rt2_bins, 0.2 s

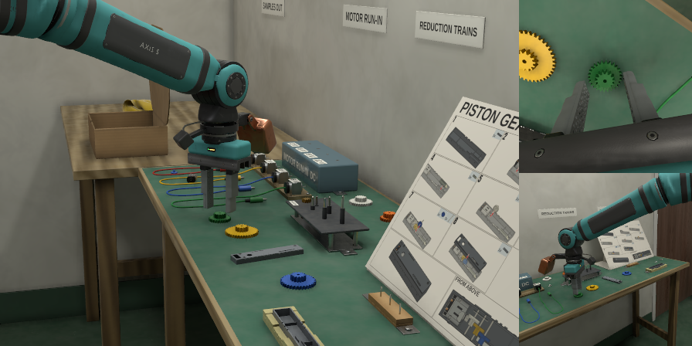R 458 -493 33, 0 0 -100, 65 76 0, 40. Base. Camera -932 -384 439, 96 -13 -24, -13 -99 0

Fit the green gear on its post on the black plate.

0 128 129 123 128 128 129 162 128 128 128
